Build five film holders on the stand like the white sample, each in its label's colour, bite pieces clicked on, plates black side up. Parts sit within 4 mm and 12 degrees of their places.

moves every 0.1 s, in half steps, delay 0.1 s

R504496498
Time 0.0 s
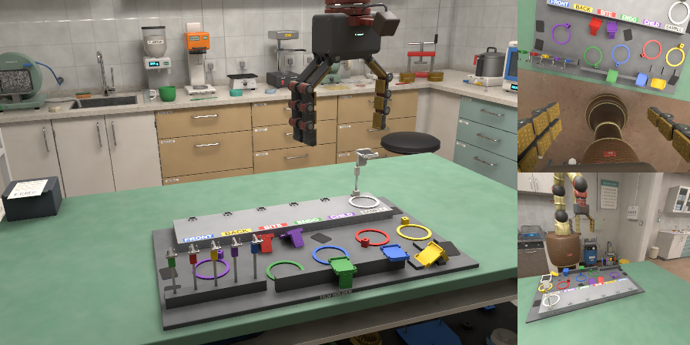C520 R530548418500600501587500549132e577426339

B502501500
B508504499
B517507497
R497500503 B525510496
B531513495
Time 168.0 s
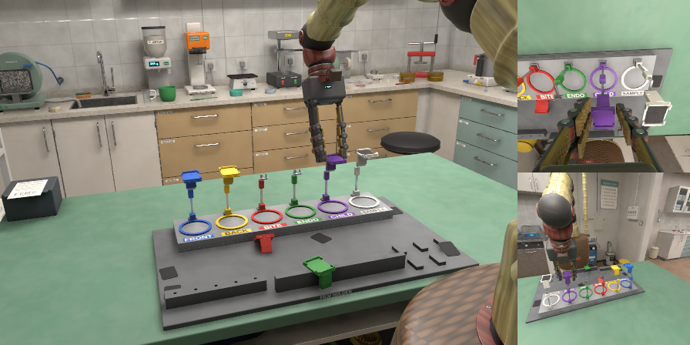C520 R539581503509593465596501526045e551482428

hold
R498492496500500500507
R498478496
R498464496500498500508
R491454489504484501500
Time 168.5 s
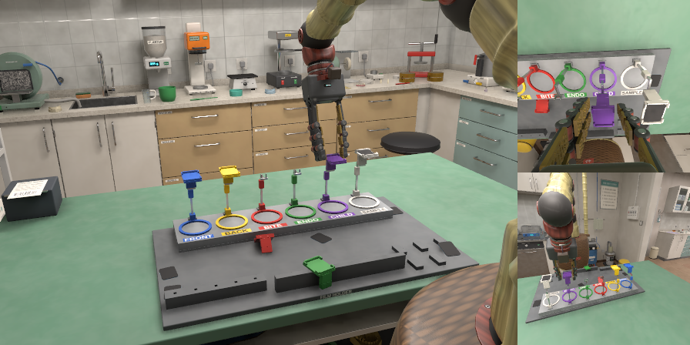C520 R539579503509593466596500526045e551482428

R484456482506466503500
R475466474510450504500
R472484471512440505500
R469498469510436507500
R469504471509436508500
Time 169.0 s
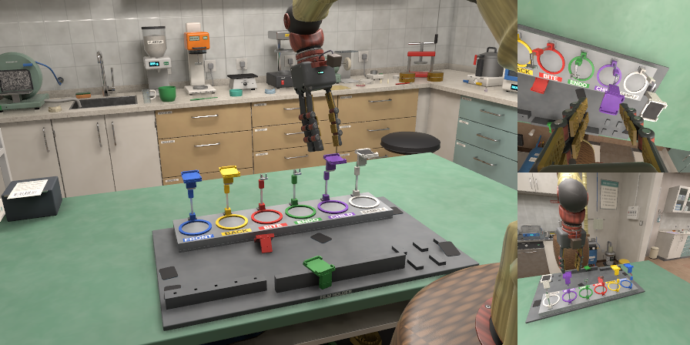C520 R534572498517596477580500560053e548469420

R469508471507436510500
R471508473509436511500
R471510470508436512500
R471510470505436513500
R471512470503436511500
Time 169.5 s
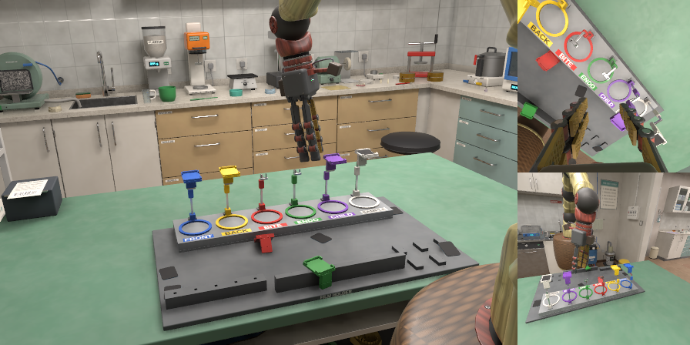C520 R526575491516599495530499595053e544456407

R469514471502436513500
R468518470500436514500
R469518471499436516500
R471518470498436514500
R471518470496436513500
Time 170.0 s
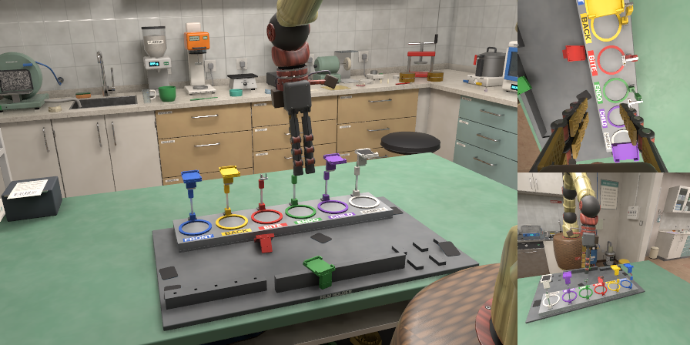C520 R518580485507600502480499598053e543452402

R469520469495436512500
R469522469493436513500
R469524469492436512500
R472524468492436512500
R472524468490436510500
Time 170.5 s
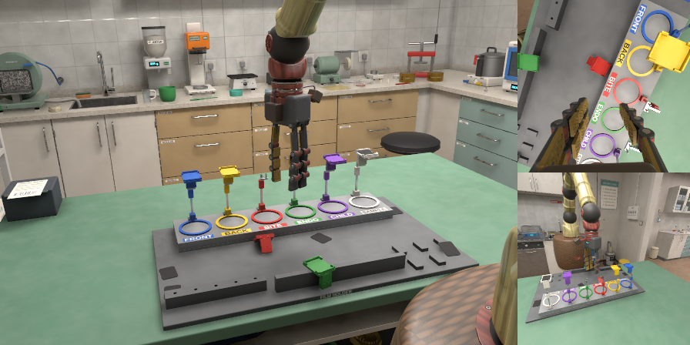C520 R510586477497600498431499572053e542452401

R472526468489436509500
R471530467489436506500
R471532467489436506500
R472534466487436505500
R473536467487436502500
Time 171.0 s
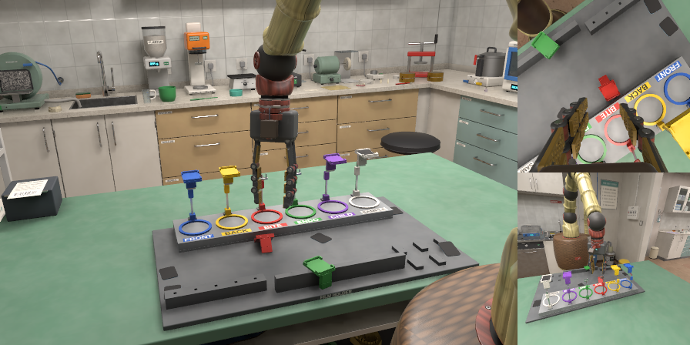C520 R502595469496599485402499519053e537459405

R476544467489442500500
R481546471490452502500
R489540479493470502500
R498526490
R504510496
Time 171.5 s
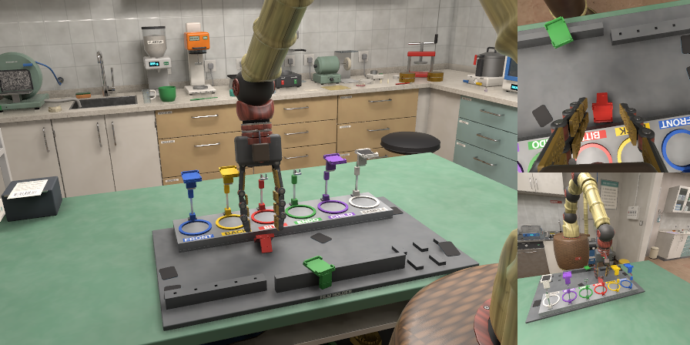C520 R497606463503597478401500484053e530468409

hold
R504496498
hold
hold
hold
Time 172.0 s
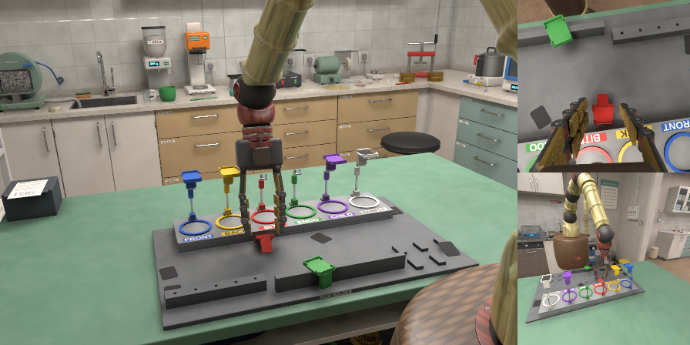C520 R497606463503597478401499484053e530468409

hold
hold
hold
R503496500
R504496501
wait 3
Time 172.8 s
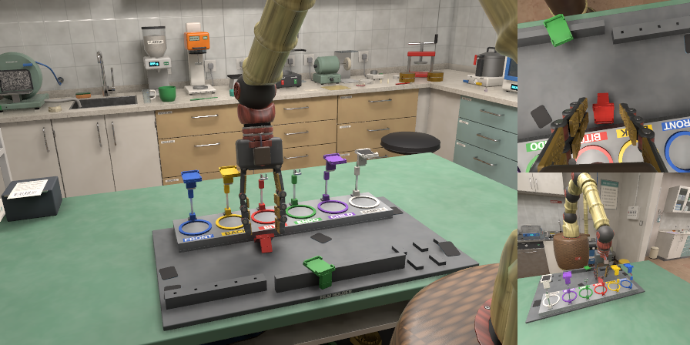C520 R498606463503597478401499484053e530468409

R504508498
R504518496
R504524493
R503518494503502500477
R504510496
R504502496500500500500
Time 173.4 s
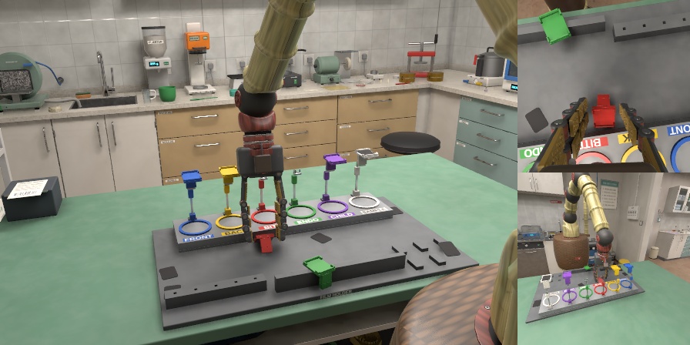C520 R498611462503598478401500485053e530470410

hold
hold
hold
hold
hold
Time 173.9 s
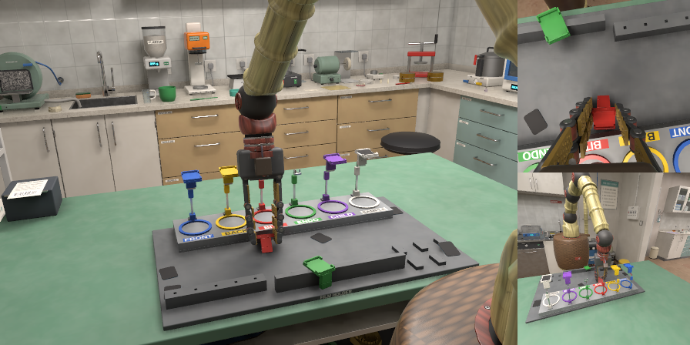C520 R498611462503597478401500485037e530470410

hold
hold
R501478499500502500490
R501456501501506501500
R502424507504520501500
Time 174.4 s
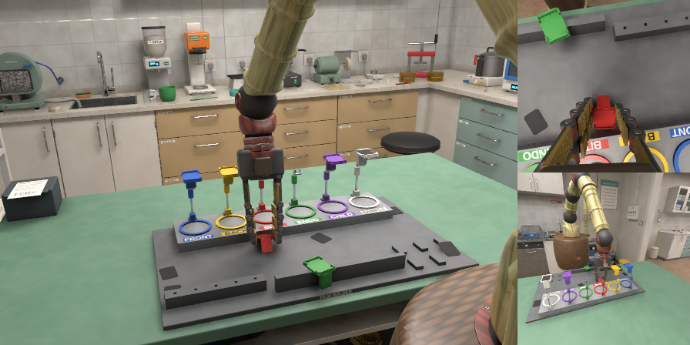C520 R498611462503597478401500485036e530470410

R503406511507536501500
R502406518511550500500
R502424521513558498500
R501444523511562497500
R499454524511564497500
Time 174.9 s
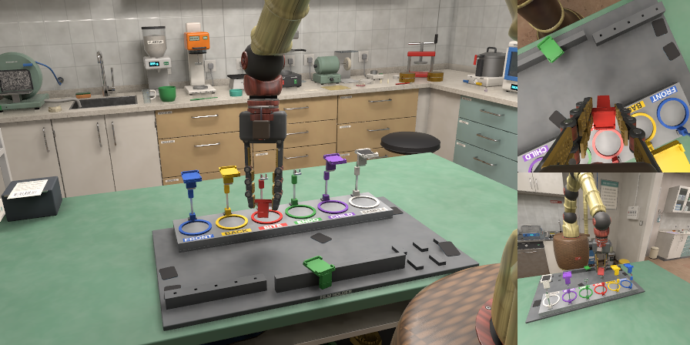C520 R498590466496599487403499523036e536455401

R501462523511564494500
R502464521511562491500
R504468520511562491500
R504470523511562491500
R504474523510564490500
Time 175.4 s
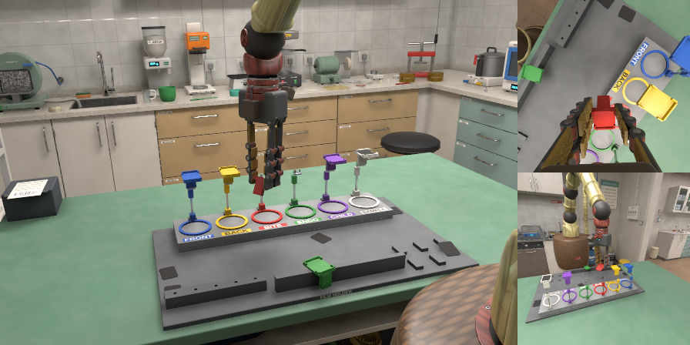C520 R498581472497600498430499571036e537450396

R504476523508564488500
R502480521505564488500
R504482520504564487500
R505482521504564487500
R504482523504562487500
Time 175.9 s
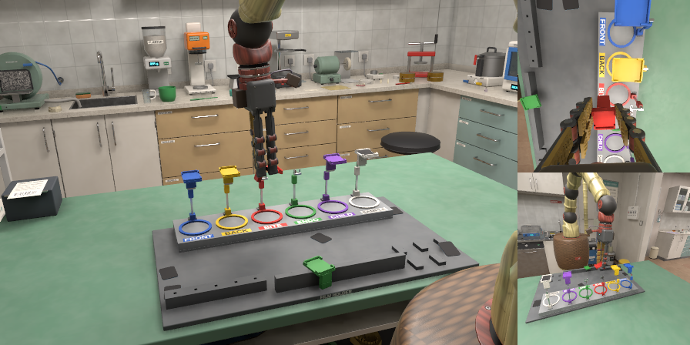C520 R498576478508600502478500598036e534452397

R505484521501562487500
R504488520500564486500
R505490521497564486500
R504490520495564487500
R505490518494564489500
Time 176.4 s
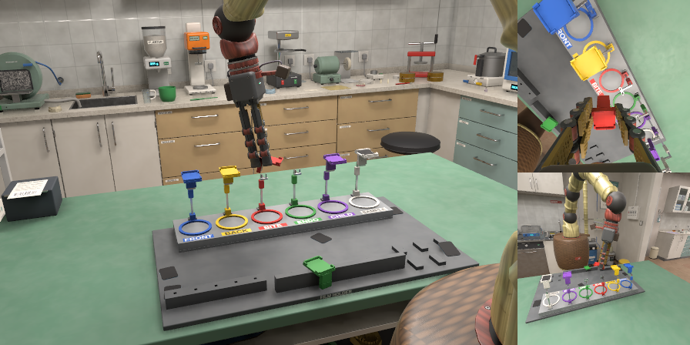C520 R498574483518598496527499596036e530458403

R505492518494564489500
R505494518494562489500
R504496520493562490500
R504498520491564492500
R504502520490564493500
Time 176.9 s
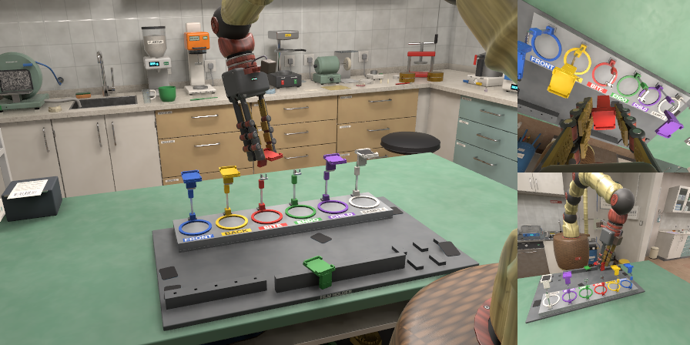C520 R498572489520595477578499563036e529473416

R503508517488558495500
R503512514490550496500
R502516507493532499500
R503516500497514500500
R501510496
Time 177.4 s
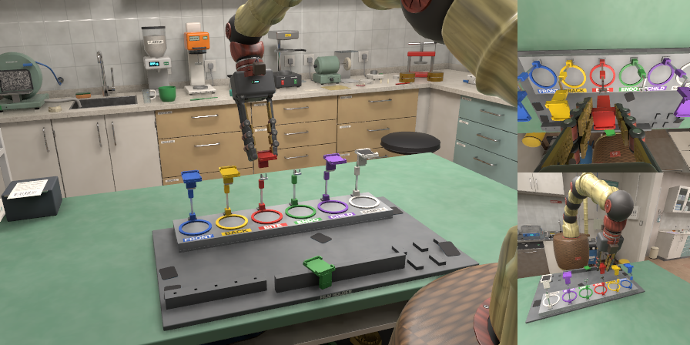C520 R498576493510592462596500527036e531486424

hold
hold
hold
hold
hold
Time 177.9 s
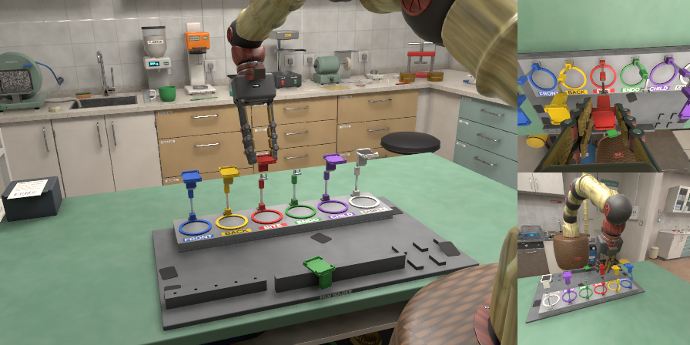C520 R498577493510592463596500526036e530486424

hold
hold
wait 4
R504498493
R505500491
R504502493
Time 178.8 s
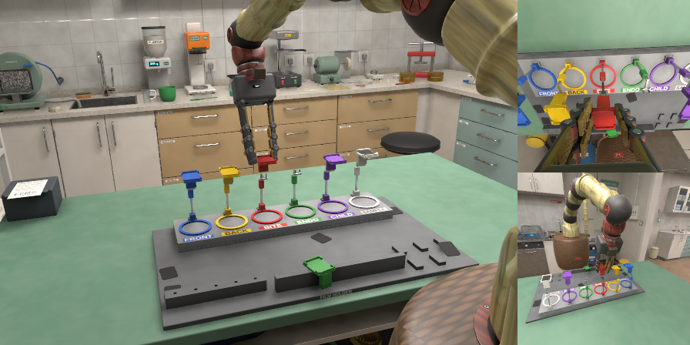C520 R498577492510592463596500526036e531485423

R503502494497500500500
R501506496
R503506497
R503506497
R503506497
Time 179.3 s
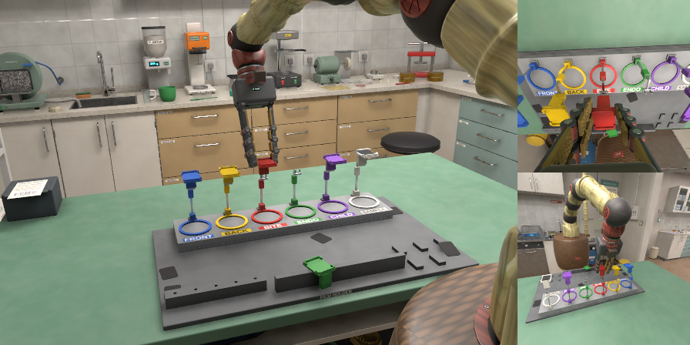C520 R499579492510592461596500526036e530487424

hold
hold
hold
hold
hold
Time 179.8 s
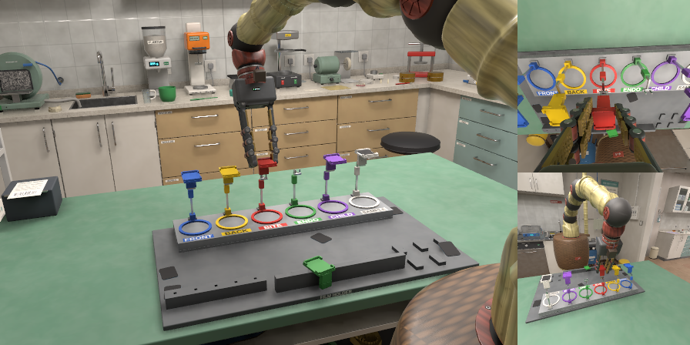C520 R498579492510592461596500526036e530488425

R503496497
R503488497
R503486497
hold
hold
hold
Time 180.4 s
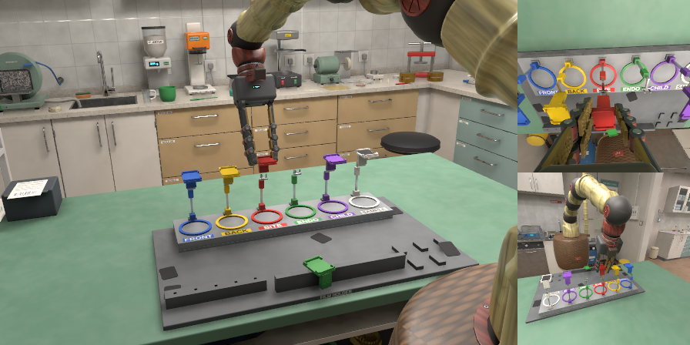C520 R499577492510592462596500526036e531486424

hold
hold
R503498497
R504500496
hold
R503502494
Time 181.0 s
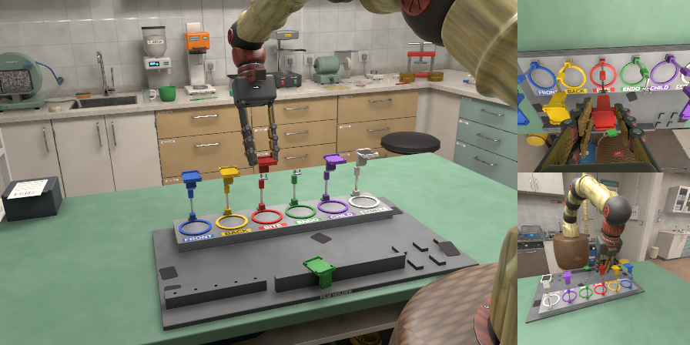C520 R499578492510592462596500526036e531486424

R501504496
R501506496
R503506497
R503506497
R503508497
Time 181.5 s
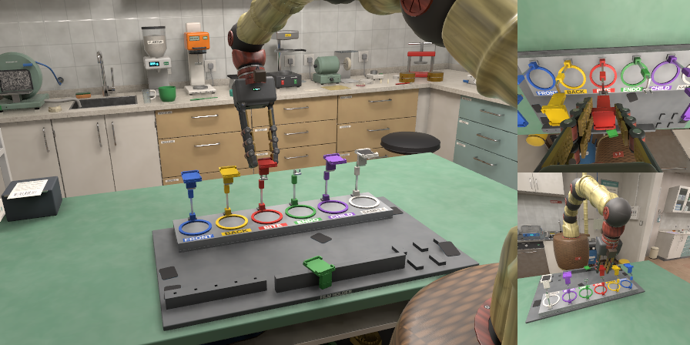C520 R499579492510592462596500526036e530487424

hold
hold
hold
hold
R504498498
R503488500
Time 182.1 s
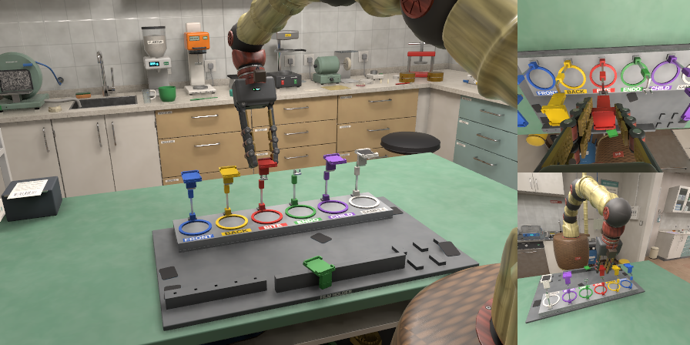C520 R499579492510592461596500526036e530487424

hold
hold
R504492493
hold
hold
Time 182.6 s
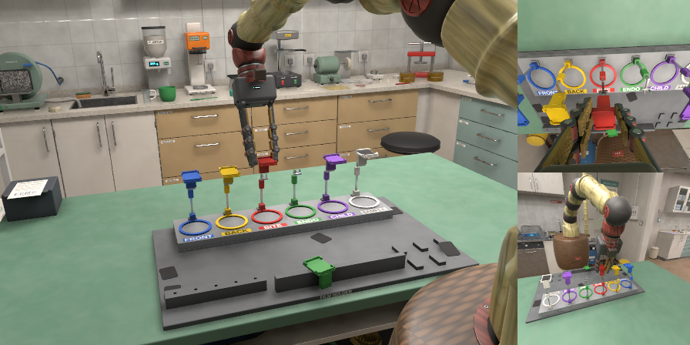C520 R499578492510592462596500526036e531486424

hold
R501498499
hold
hold
R503500497
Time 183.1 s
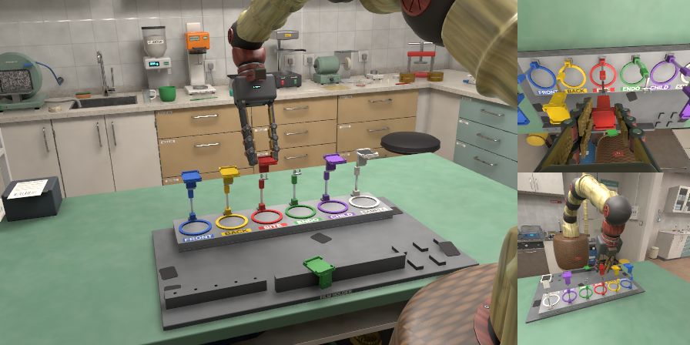C520 R499577492510592462596500526036e531486424

R501502499503500500500
R501506499
R501504499
R503506497
R503506497
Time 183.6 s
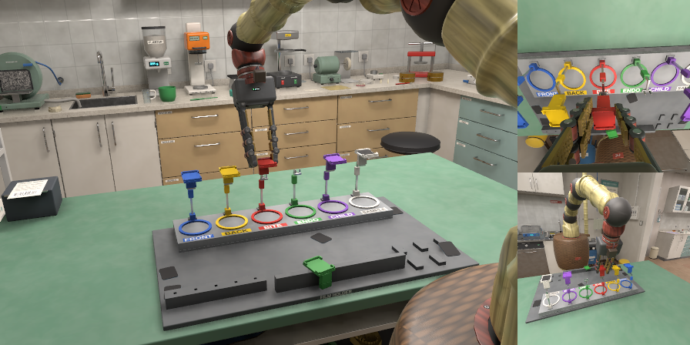C520 R498579492510592463596500527036e530486424

R503508497
hold
hold
hold
hold
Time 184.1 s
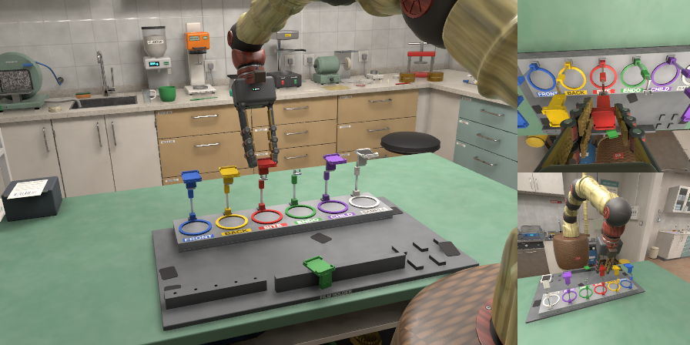C520 R498579492510592462596500527036e530487424

R504498496
R504488496
hold
R504488496
hold
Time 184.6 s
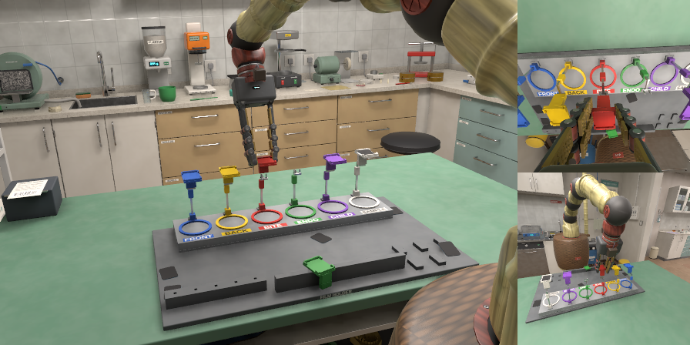C520 R499578492510592463596500526036e531485424

hold
hold
hold
hold
hold
R501498496
